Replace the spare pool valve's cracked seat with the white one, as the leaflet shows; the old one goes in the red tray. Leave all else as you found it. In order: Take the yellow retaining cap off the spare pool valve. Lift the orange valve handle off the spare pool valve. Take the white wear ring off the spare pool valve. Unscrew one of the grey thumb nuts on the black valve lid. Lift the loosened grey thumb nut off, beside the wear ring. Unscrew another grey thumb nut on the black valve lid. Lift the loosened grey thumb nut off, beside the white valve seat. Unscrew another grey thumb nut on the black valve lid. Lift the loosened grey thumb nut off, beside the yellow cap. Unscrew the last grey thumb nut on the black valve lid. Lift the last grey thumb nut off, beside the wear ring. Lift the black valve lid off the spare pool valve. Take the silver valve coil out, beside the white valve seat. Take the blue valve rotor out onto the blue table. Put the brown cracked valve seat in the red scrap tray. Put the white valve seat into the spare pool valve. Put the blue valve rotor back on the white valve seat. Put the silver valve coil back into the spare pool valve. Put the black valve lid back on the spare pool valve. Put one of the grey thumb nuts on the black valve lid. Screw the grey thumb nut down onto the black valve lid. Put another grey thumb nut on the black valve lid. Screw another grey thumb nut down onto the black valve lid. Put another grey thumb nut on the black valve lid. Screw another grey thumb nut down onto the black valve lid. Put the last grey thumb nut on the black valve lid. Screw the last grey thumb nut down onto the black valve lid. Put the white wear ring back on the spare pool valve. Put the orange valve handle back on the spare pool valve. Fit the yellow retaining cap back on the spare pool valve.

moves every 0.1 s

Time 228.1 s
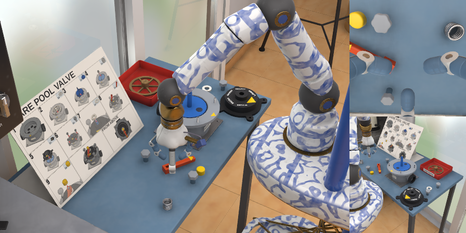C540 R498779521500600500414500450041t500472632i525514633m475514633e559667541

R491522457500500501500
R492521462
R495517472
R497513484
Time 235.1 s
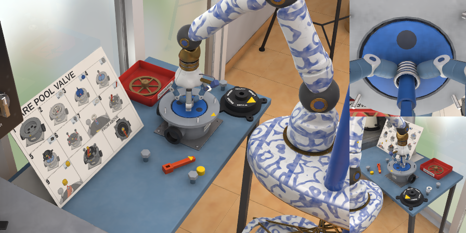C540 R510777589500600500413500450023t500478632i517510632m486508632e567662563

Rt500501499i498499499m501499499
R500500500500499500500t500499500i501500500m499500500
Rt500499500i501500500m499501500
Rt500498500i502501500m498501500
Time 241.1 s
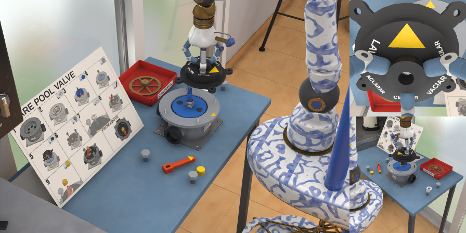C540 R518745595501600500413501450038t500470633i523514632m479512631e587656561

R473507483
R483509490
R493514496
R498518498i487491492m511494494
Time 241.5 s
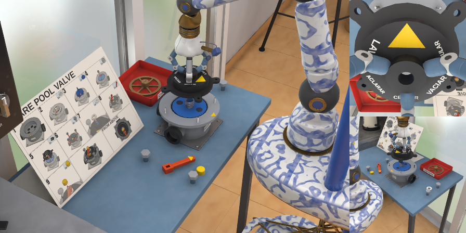C540 R509750589500600500413500450038t500470633i523514632m479512631e580657562

R500516500
R501512500
R501506500
hold
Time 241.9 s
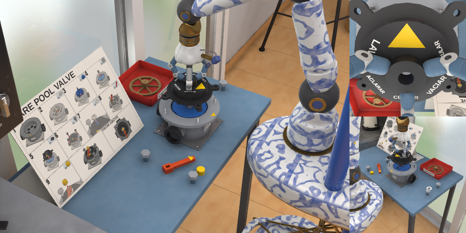C540 R510755589500600500413500450038t500470633i523514632m479512631e578658562

hold
R500500501
R500500501500499500500
R500501501
R500503500
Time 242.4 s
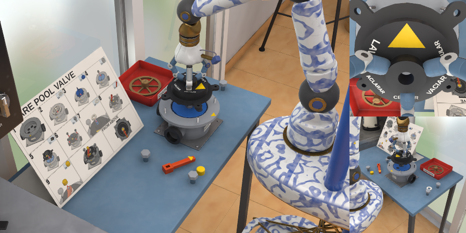C540 R509756589500600500414500449038t500470633i523514632m479512631e578658562

R500504500
R500504500
R500505500
R500505500
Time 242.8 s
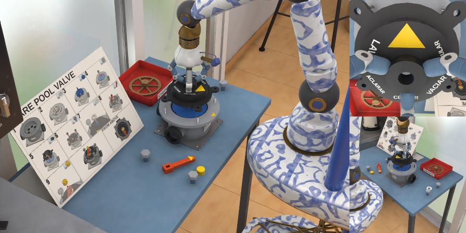C540 R509758589500600500414500449038t500470633i523514632m479512631e577658563

R500505500
R501504500
R501504500
R500504500
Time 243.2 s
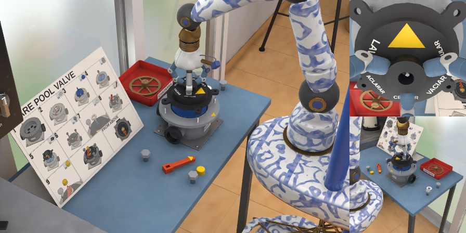C540 R510761589500600500414500449038t500470633i523514632m479512631e576658563

R500504500
R500505500
R500505500
R500504500e496501497
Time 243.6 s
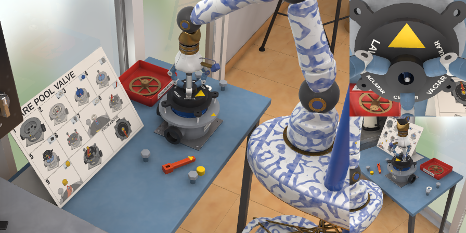C540 R509763589500600500414500449038t500470633i523514632m479512631e575659563

R500504500
R500505500
R501505500
R501504500
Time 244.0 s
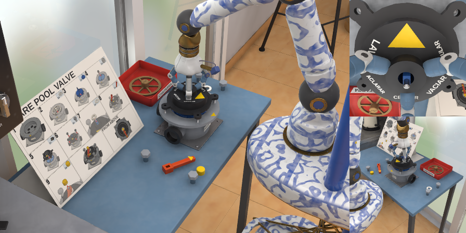C540 R509765589500600500414500449038t500470633i523514632m479512631e573659563

R500504500
R500504500
R500504500
R500504500
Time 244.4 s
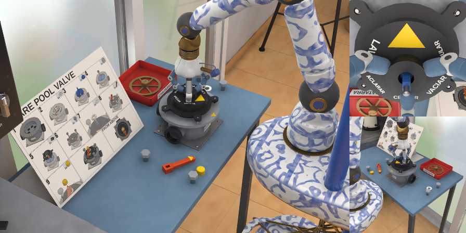C540 R509768589500600500414500449038t500470633i523514632m479512631e572660563

R500505500
R500505500
R500505500
R500504500t500510494m510494495
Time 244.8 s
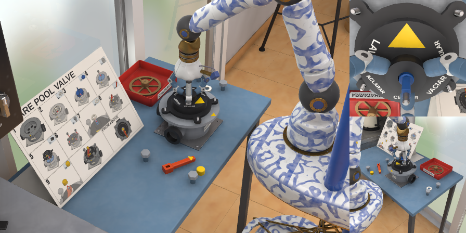C540 R509770589500600500414500449038t500470633i523514632m479512631e571660563

R501503500
hold
hold
R500499500
hold
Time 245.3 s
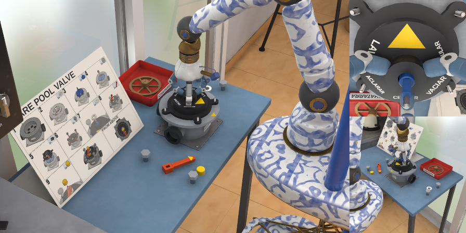C540 R510770589500600500414500449038t500470632i523514632m479512631e571660563

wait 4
R500500500500499500500t500505498i494495497m506497498
Rt500500499i499500500m501500500
R500500500500499500500t500499500i501500500m499500500
Rt500499503i501501500m499501500
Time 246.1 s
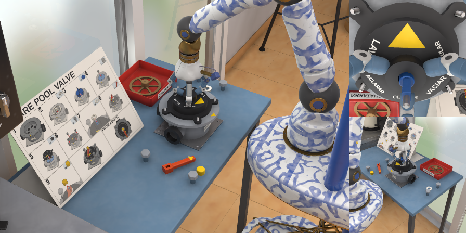C540 R509770589500600500414500448040t500468632i524514632m478512632e571660563

Rt500499503i502501500m498501500
R500499500m499501500
R500491500
R500481500500501500500t500500499
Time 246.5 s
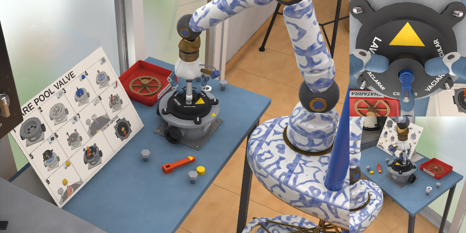C540 R509768589500600500415500448043t500467635i525515632m477513632e572660563

R500471500t500501500
R500466501t500502499i499499501m499501501
R501472502500498500500t500502498i499498500m501500500
R503482505500494500500t500505496i494496497m506497497
